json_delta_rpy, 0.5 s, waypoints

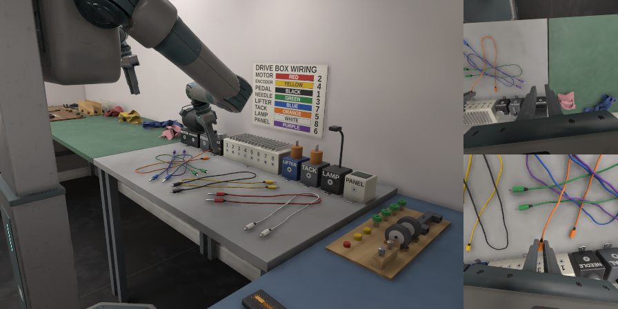R 597 89 79, 27 -9 -96, 33 94 1, 13. L 453 498 298, 22 2 -98, -8 100 0, 22. Base. Camera -279 -995 460, 64 71 -28, 74 -67 0

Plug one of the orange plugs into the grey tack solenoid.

{"right": {"position": {"x": 19.7, "y": -217.6, "z": 15.1}, "rotation": {"roll": -1.0, "pitch": -2.3, "yaw": 9.8}, "grip": 0.00}, "left": {"position": {"x": 0.2, "y": -0.6, "z": 0.4}, "rotation": {"roll": 0.1, "pitch": 0.0, "yaw": 0.0}}}
